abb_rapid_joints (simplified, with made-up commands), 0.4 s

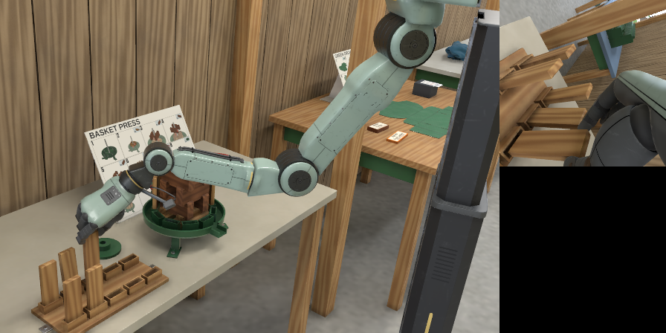R joints -29 27 75 9 -55 -58, 708 356 166, 51 -15 -85, 29 96 0, 20, tips 20 28 148, 21 82 150, 8 54 76, -14 51 67. Torso joints 749. Base. Camera -31 1373 930, 29 -86 -41, -93 -35 8
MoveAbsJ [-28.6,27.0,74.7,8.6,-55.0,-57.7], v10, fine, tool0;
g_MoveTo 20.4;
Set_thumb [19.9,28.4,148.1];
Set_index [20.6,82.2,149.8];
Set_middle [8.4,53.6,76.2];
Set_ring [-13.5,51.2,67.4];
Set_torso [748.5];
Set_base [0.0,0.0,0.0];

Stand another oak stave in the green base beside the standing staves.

MoveAbsJ [-29.5,25.3,83.0,-3.4,-60.9,-41.6], v150, fine, tool0;
g_MoveTo 5.1;
Set_thumb [20.7,40.4,145.5];
Set_index [22.2,70.3,147.0];
Set_middle [8.4,52.9,76.6];
Set_ring [-13.5,51.4,67.0];
